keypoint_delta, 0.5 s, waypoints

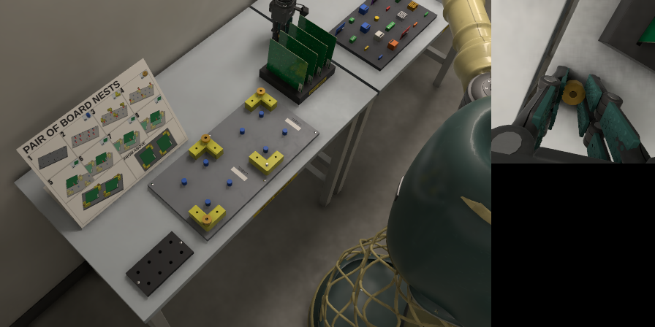R 131 1311 1303, 0 100 0, -53 0 -85, 23. Base. Camera 1317, 0 86 50, 100 0 0

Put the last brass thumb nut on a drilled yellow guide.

R500480500498500496503500504 B500500500
